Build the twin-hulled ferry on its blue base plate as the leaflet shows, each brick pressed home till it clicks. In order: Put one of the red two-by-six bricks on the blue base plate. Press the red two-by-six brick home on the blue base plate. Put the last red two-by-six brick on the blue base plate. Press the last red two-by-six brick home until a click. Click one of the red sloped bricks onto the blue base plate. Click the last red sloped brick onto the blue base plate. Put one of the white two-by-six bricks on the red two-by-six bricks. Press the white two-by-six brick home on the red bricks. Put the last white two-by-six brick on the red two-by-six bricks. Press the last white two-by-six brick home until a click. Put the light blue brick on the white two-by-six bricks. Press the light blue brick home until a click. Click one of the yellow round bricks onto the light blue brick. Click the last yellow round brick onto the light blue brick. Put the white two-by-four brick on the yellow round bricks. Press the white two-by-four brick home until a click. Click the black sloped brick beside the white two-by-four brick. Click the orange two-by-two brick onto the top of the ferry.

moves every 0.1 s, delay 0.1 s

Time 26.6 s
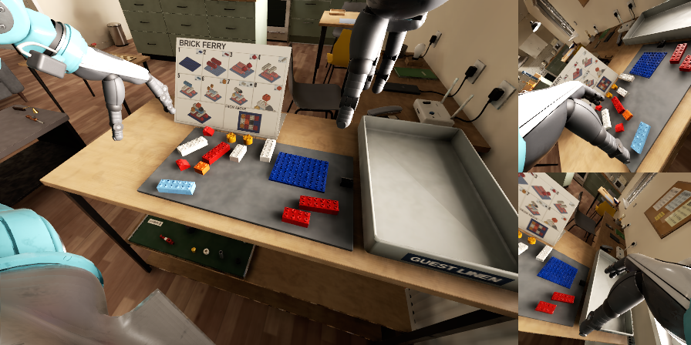C546 R537535313500600500557500582096t515488623i521606624m504606625e579500247 L448559340500600500443500418096t515512623i521394624m504394625e386558293

hold
R500502500 L500499500
R500506501e502507502 Le502503504
R501511501e503513504 L500499500e503506507
R501515501e503516505 Le504508509
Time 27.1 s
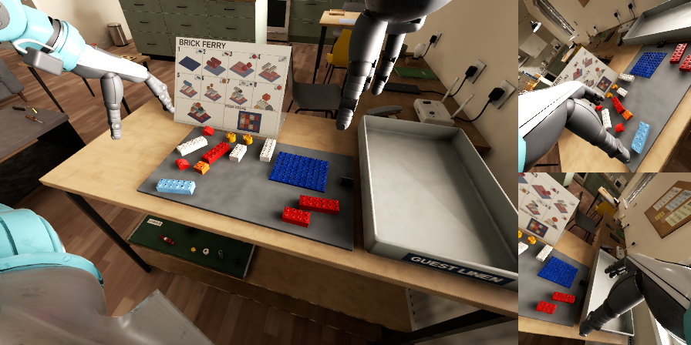C546 R536535313500600500557500582096t515488623i521606624m504606625e579500247 L448558339500600500443500418096t515512623i521394624m504394625e386557293

R501516501e503516505 Le505509510
R500515500e503515505 Le505509510
R499512499e502513504 L500500500e504507508
R499507499e501509503 Le503505505
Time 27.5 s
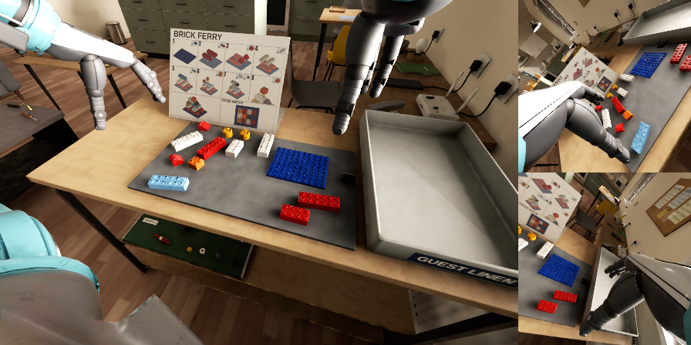C546 R535535310500600500557500582096t515488623i521606624m504606625e579500247 L446551336500600500443500418096t515512623i521394624m504394625e386554294

R499502499
hold
hold
hold
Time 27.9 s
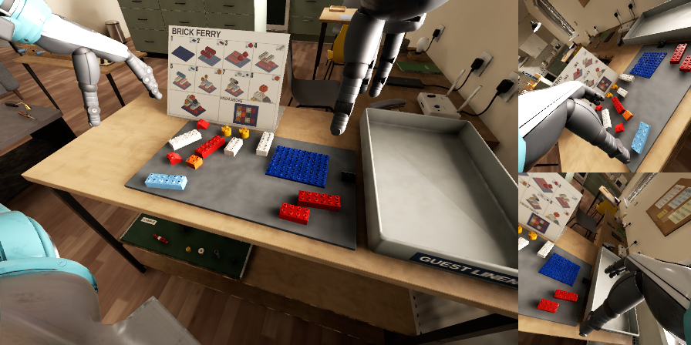C546 R534534309500600500557500582096t515488623i521606624m504606625e579501247 L445549336500600500443500418096t515512623i521394624m504394625e387553295

hold
B500501499
B502509492
B506522478
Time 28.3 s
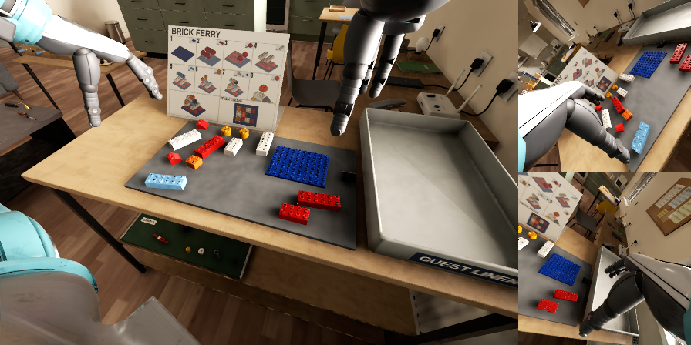C546 R534535309500600500557500582096t515488623i521606624m504606625e579501247 L445549336500600500443500418096t515512623i521394624m504394625e386553294

B511537464
B514547455
B516551451
B515548453
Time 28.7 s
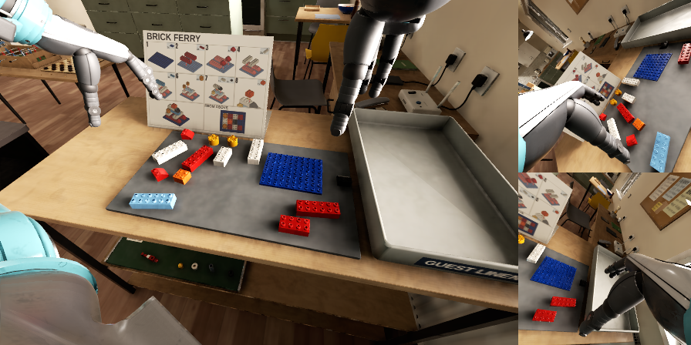C546 R534535309500600500557500583096t515488623i521606624m504606625e580501246 L445549336500600500443500418096t515512623i521394624m504394625e387553290

B512539461
B508526473
L501499498 B503512488
hold
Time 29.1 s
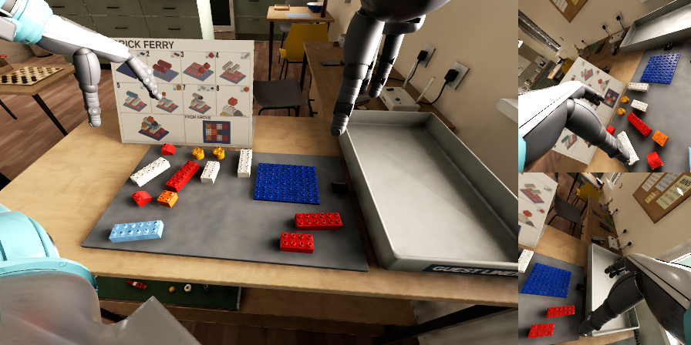C546 R534535309500600500557500582096t515488623i521606624m504606625e579501246 L445550336500600500443500418096t515512623i521394624m504394625e387553293

hold
hold
hold
hold
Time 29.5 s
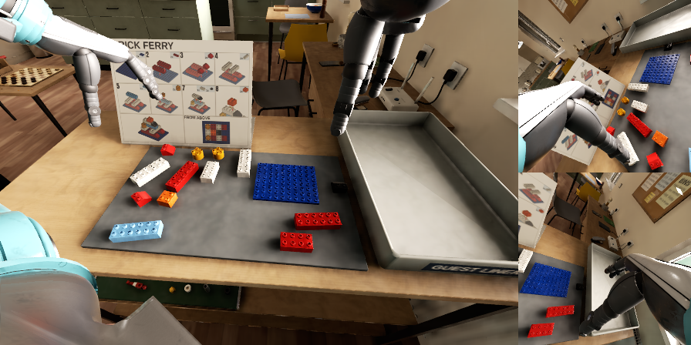C546 R534535309500600500557500582096t515488623i521606624m504606625e579501247 L445550336500600500443500418096t515512623i521394624m504394625e386553295

hold
R502499498 L501505501500505500500t500496501i500505501m500505500
R505499497e504494493 L502512503500510500500t500490501i500510501m500511500
R509497494e507490488 L503517505500514500500t500489501i500512501m500512500
R513496491e512492487 L504520506500517500500t500487500i500512500m500512500
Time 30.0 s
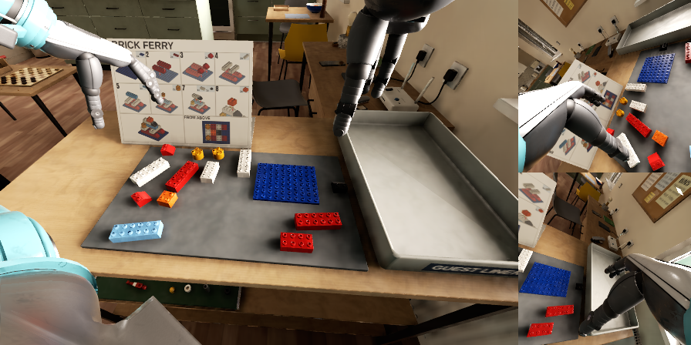C546 R535534308500600500557500582096t515488623i521606624m504606625e579500245 L446552336500600500438500422093t515508624i521400625m504399625e386555294

R518495488 L505525507500522500500t500488500i500511500m500512500
R521494486 L506530508500526500500t500488500i500510500m500512500
R523493484e520496482 L507535510500530500500t500490500i500506500m500504500
R525492483e519491476 L509537511500533499500t500499500i500501500m500501500
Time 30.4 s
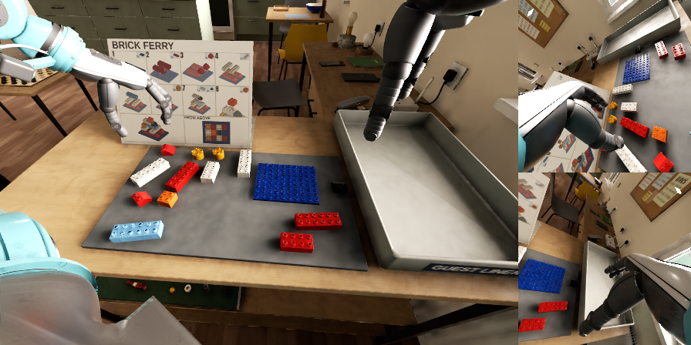C546 R542532304500600500557500582096t515488623i521606624m504606625e586498240 L448563339500600500416499445063t515492624i521415626m504414625e386559291

R527492481e520492473 L511537511501534499500t500496500i500503500m500502500
R528492481 L511537511501534500500t501485498i500511499m500508499
R529491481 L510535507501532500500t500498500i500502500m500501500
R528491481 L507532501501528500500t500504500i500498500m500499500
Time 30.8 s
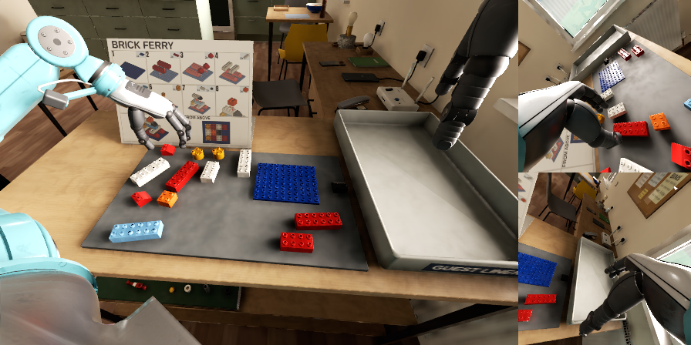C546 R553529296500600501556500583096t515488623i521606624m504606625e595495229 L452578344500600500400500492050t515485624i521420625m504419625e387557294

R527492481 L503527498501524500500
R526492482 L501523499500520500500
R524493484 L500519500500515500500
R522493485 L500515500500512500500
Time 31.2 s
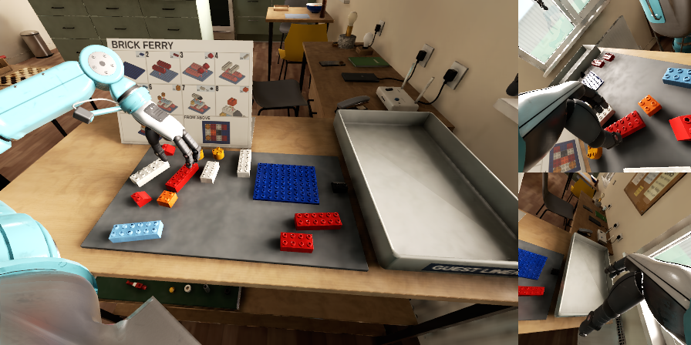C546 R565525287500600501556500583096t515488623i521606624m504606625e604497219 L454591344500600500404500528055t515488624i521419625m504418625e389552299

R519494487 L500508500500507500500
R515495490
R510497493
R507498495
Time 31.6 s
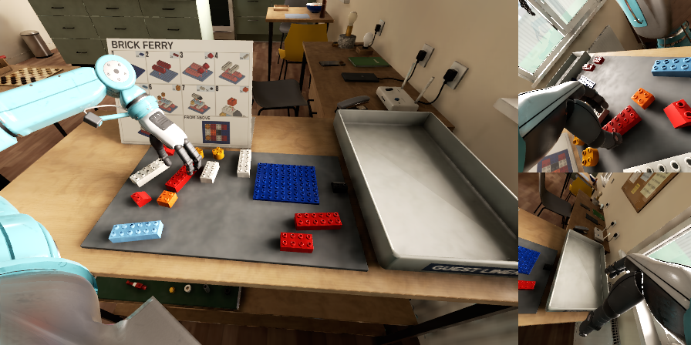C546 R573523282500600500557500582096t515488623i521606624m504606625e609499212 L454595344500600500408500539055t515488624i521419625m504418625e390550301

hold
hold
hold
L500505499t500497500i500503500m500503500
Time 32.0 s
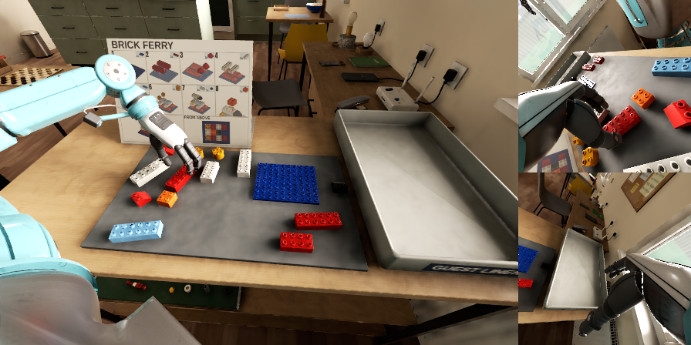C546 R575522281500600500556500583096t515488623i521606624m504606625e610499211 L454595344500600500408500539055t515488624i521419625m504418625e390550301

L500510499t500494500i500505500m500505500
L500513499i500505500
L500513499t500495500i500505500m500505500
L500511499t500496500i500505500m500505500
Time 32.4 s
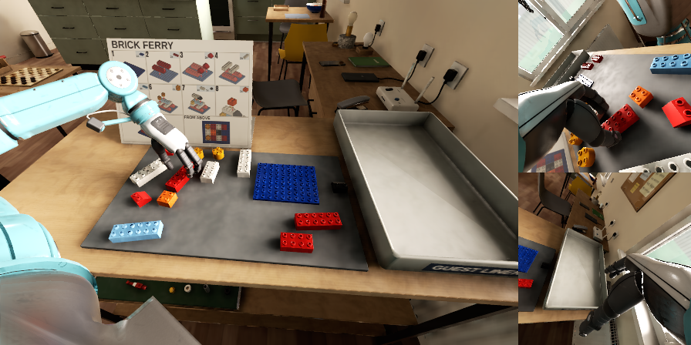C546 R575522281500600500557500582096t515488623i521606624m504606625e609499211 L454598344500600500408500539046t515484624i521423625m504422625e390551301

L500507500i500505500m500505500
L500504500t500496500i500505500m500505500
Lt500496500i500505500m500505500
Lt500496500i500505500m500505500
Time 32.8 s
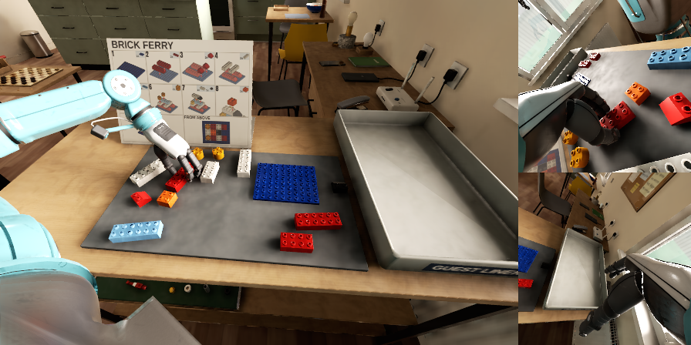C546 R575522281500600500557500582096t515488623i521606624m504606625e609499211 L454602343500600500408500539037t516480624i521429625m504428625e390551301

Lt500496500i500505500m500505500
Lt499496500i500505500m500505500
Lt499501500i500500499m500505500
Lt500492498i500506498m500502499
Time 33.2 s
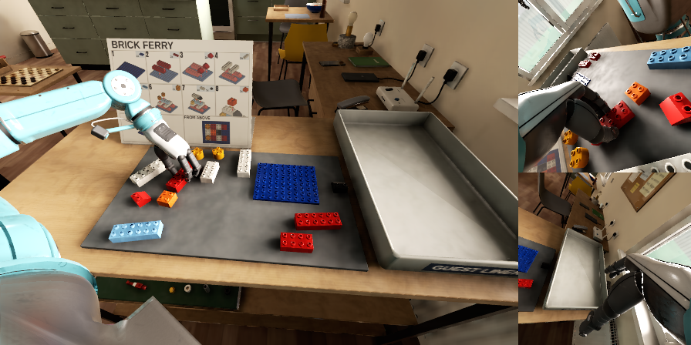C546 R575522281500600500557500582096t515488623i521606624m504606625e609499211 L454602343500600500408500539029t515477625i521434626m504433626e390551301

Lt501482496i500511497m500504498
Lt502474492i499515496m500506497
Lt502476493
Lt503476493i499516495m500508497
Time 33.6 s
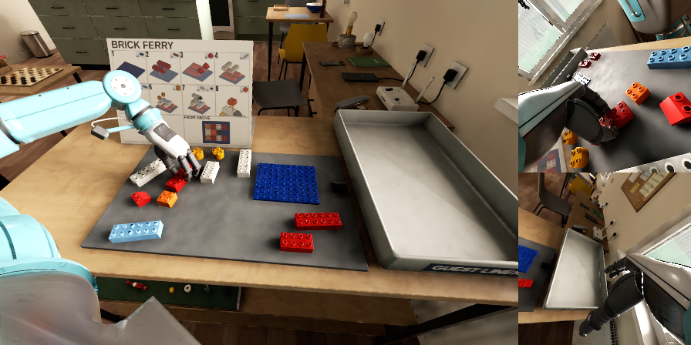C546 R575522281500600500557500582096t515488623i521606624m504606625e609499211 L454602343500600500408500539026t515475624i521434625m504434625e390551301

hold
L500498500
L500489500
L501478500501499500500
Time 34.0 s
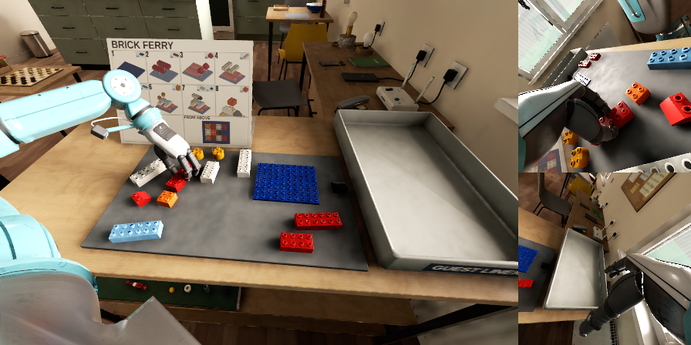C546 R575522281500600500557500582096t515488623i521606624m504606625e610499211 L454601343500600500408500539026t515475624i521435625m504434625e390551301

L508473501500493500500e499495500
L516473501500487500500
L525481502500480500500
L531489503500475500500
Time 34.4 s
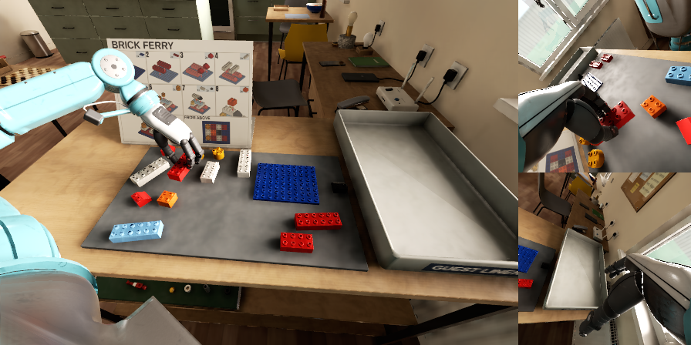C546 R575522281500600500557500582096t515488623i521606624m504606625e610499211 L459590344500600501403500526026t515475624i521435625m504434625e390550301

L533494503500473500500
L533496503500472499500
L533497503500472499500
L533498502500472499500
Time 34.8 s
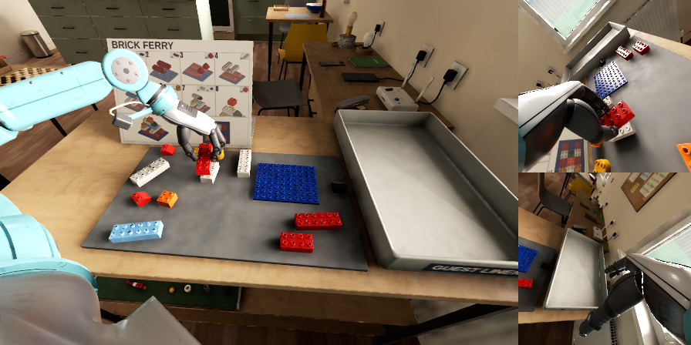C546 R575522281500600500557500582096t515488623i521606624m504606625e610499211 L473587345500600500401500486026t515475624i521435625m504434625e391547303

L533499502501472499500
L533500503501472499500
L534500503501472499500
L534501502500472499500
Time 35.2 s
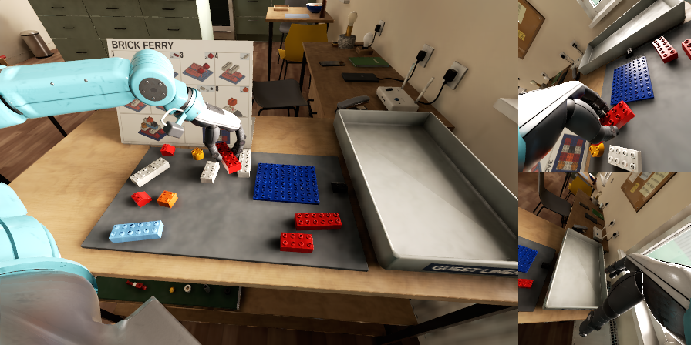C546 R575522281500600500557500582096t515488623i521606624m504606625e610499211 L487587346500600500415500447026t515475624i521435625m504434625e396539309

L534502502500472499500e538467526
L533503503501472500500e546470526
Re499498498 L534503503501472499500e553474525
L534503503501472499500
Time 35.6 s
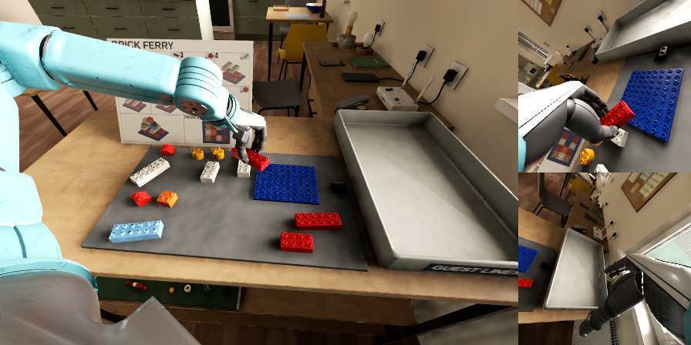C546 R575522281500600500557500582096t515488623i521606624m504606625e610499211 L501588347500600501443500418026t515475624i521435625m504434625e413524320

L533505502501473499500
L530508502500475499500
L525513503500479499500
L519517502500484500500
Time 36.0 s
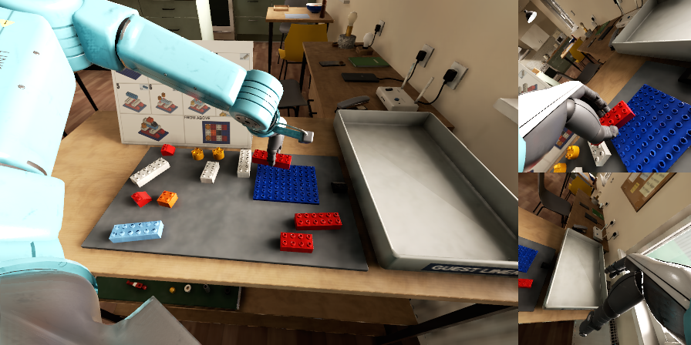C546 R575522281500600500557500582096t515488623i521606624m504606625e609499210 L515591348500600501478501402026t515475624i521435625m504434625e438517328

L512517501501490500500
L506514500501495500500
L502509500
L500505500
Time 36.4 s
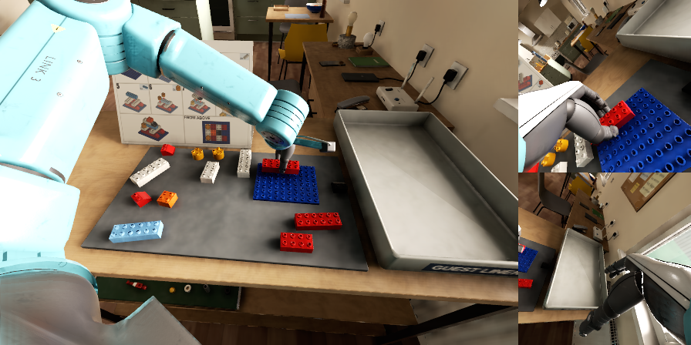C546 R575522281500600500557500582096t515488623i521606624m504606625e609499210 L519597349500600502491502400026t515475624i521435625m504434625e451518330

L500502500
hold
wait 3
L500501501500500499500
L500502501500501498500
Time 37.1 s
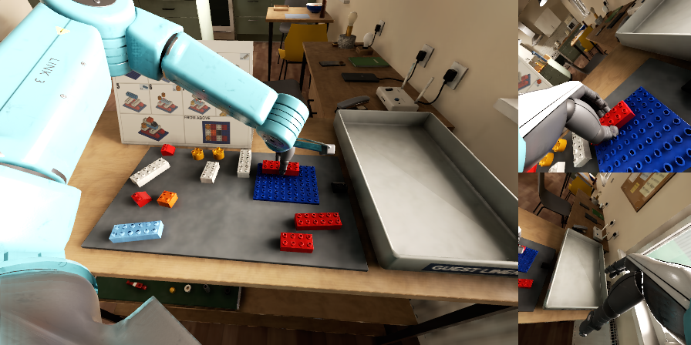C546 R575522281500600500557500582096t515488623i521606624m504606625e609499210 L519598349500600502491502400026t515475624i521435625m504434625e451519330

L500503501
L500503500
L500503500
L500503500
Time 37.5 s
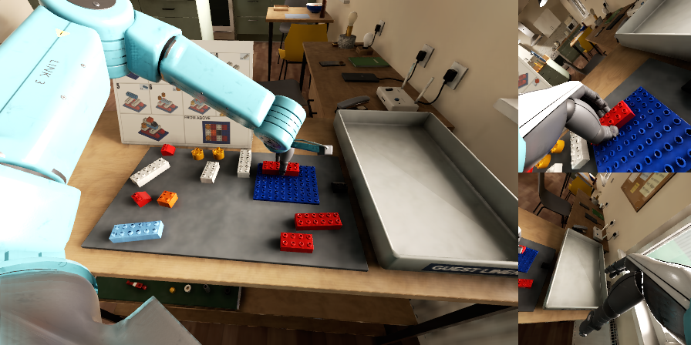C546 R575522281500600500557500582096t515488623i521606624m504606625e609499210 L520599349502600502490502400026t515475624i521435625m504434625e450520330

L500504500
hold
L500504500
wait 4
L500502500t502488497i500508498m500504499
L500501500t501500500i500501500m500501500
L500500500t500501500i500499500m500499500
L500499499t500501500i500498500m500498500
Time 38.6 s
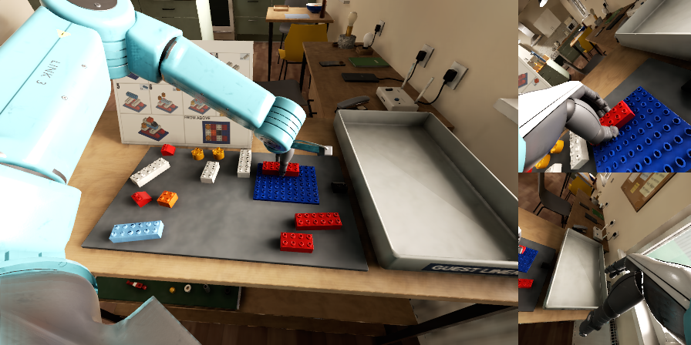C546 R575522281500600500557500582096t515488623i521606624m504606625e609499211 L520599349502600502490502400028t515477624i521434626m504434625e451520330

L500494499t500501500i500498500m500497500
L500490499t500502500i500498500m500497500
L500487497499500501500t500505500i500493500m500494500
L499487493498500502500t500503500i500494500
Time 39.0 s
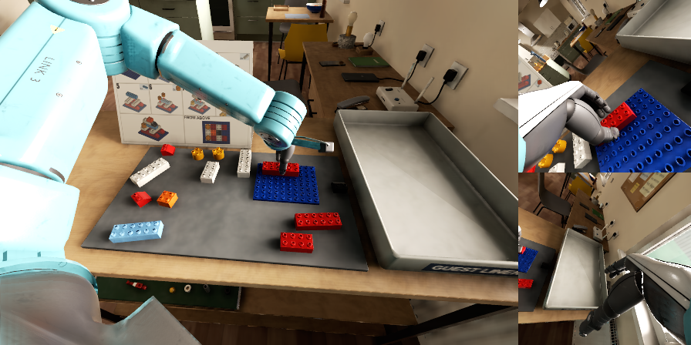C546 R575522281500600500557500582096t515488623i521606624m504606625e609499210 L520597349502600502490502400033t515479624i521431626m504430625e450519330

L498492486
L497499481e501501500
L498505486e502503501
L499509495e502505502
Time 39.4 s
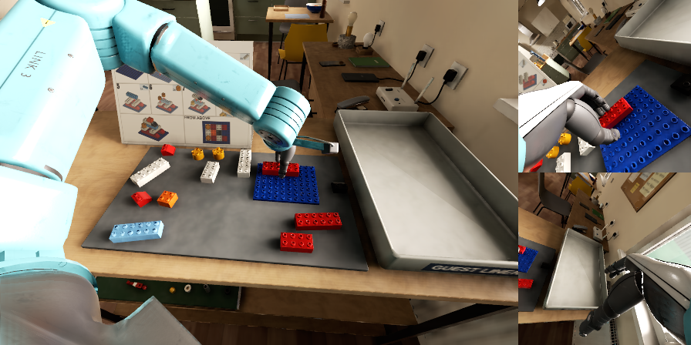C546 R575522281500600500557500582096t515488623i521606624m504606625e609499211 L519594343500600500490500400040t515481624i521426626m504426625e450517329

L500514499
L500516499
L499519498
L498521499m501498501
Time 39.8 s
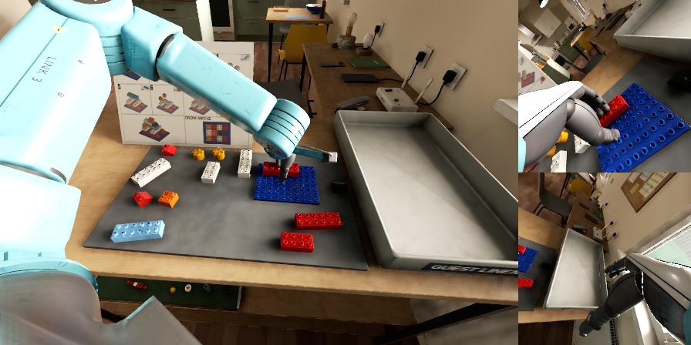C545 R575523281500600500557500582096t515488623i521606624m504606625e610499211 L519597343501600503490503400039t515481624i521428625m503427624e451519330

L498520497i500497500m501498502
L498518496i500496501m501497503
L498518495i500496501m501497503
L498518494i500496501
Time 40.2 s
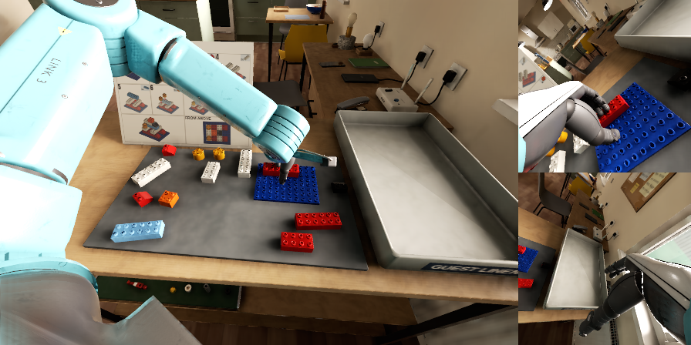C545 R575523281500600500557500582096t515488623i521606624m504606625e610499211 L519598343501600504491505401039t515481624i521427625m504427623e452519331

Li500496501m501497503
L498516497m502498503
L498509499i500497501m502499504
L499502501
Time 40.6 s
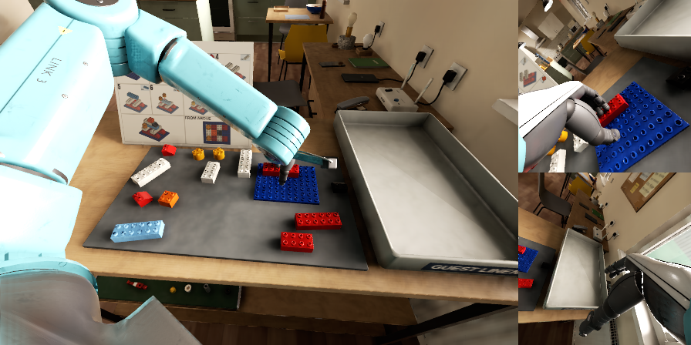C545 R575523281500600500557500582096t515488623i521606624m504606625e610499211 L519598342501600505491505401041t515481624i521425625m504425624e452519330

L500494503i500498501
L500489503i500499501
L500490502m500499500
Li500502499m499501498
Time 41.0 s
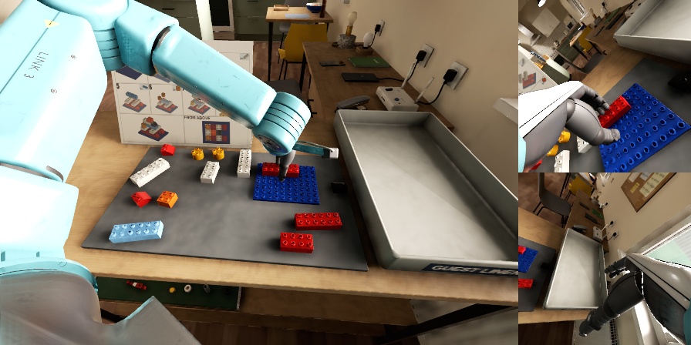C546 R575522281500600500557500582096t515488623i521606624m504606625e609499210 L518594342500600501490501400043t515481624i521423626m506424628e450517329

L500499500i500502499
Li500502499m499501498
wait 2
L499501501
L497501502 B500498499
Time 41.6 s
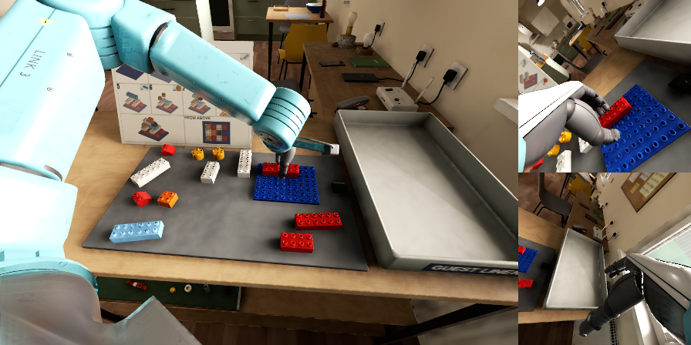C546 R575522281500600500557500582096t515488623i521606624m504606625e609499211 L519594342500600500490500400041t515481624i521426625m504425625e450516329

L495501503 B499496498
L494500504 B499495497
L492500505500499500500 B499494496
L489500507 B499493495
